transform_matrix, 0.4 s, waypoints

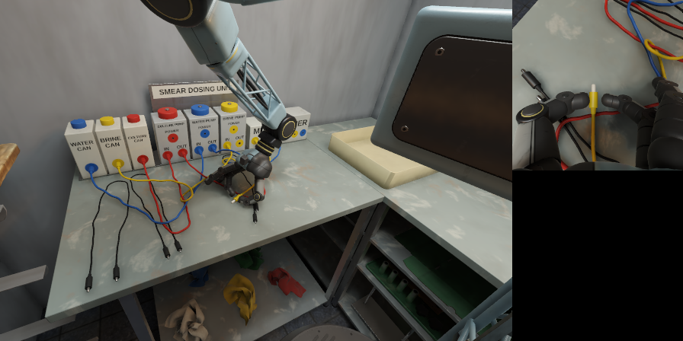R 586 15 810, 6 56 -83, 98 14 17, 18, tips 0 -25 157, 30 101 173, 0 16 161, -30 105 171. Camera 119 391 1332, 59 -58 -56, -67 -74 7
matrix: -0.212 0.975 0.059 0.586 0.816 0.144 0.559 0.015 0.537 0.167 -0.827 0.810; gripper: 0.018; thumb: 0.000 -0.025 0.157; index: 0.030 0.101 0.173; middle: 0.000 0.016 0.161; ring: -0.030 0.105 0.171

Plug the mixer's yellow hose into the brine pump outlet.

matrix: -0.194 0.981 0.009 0.585 0.778 0.148 0.611 0.016 0.598 0.126 -0.792 0.804; gripper: 0.023; thumb: 0.000 -0.026 0.159; index: 0.030 0.123 0.158; middle: 0.000 0.020 0.160; ring: -0.030 0.129 0.152
